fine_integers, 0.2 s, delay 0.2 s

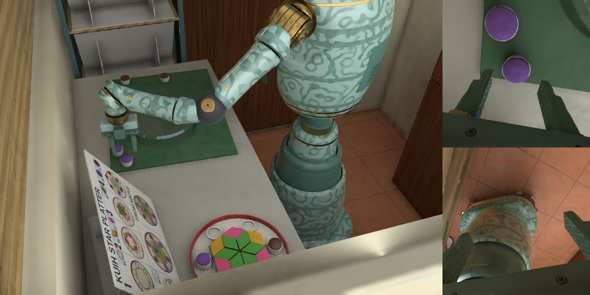R 294 -175 -8, 0 1 -100, 0 -100 -1, 110. L 418 595 77, -1 0 -100, -73 -69 1, 55. Base. Camera -428 1289 1034, 41 -61 -67, -83 -56 0
29398,-17495,-764,-31296,22,-52,11000,41754,59534,7656,28830,-12413,-107,5505,0,0,0

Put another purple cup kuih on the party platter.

29356,-17492,-743,-31293,23,-58,11000,41854,59433,7302,28870,-12438,-4,5505,-5,4,-3
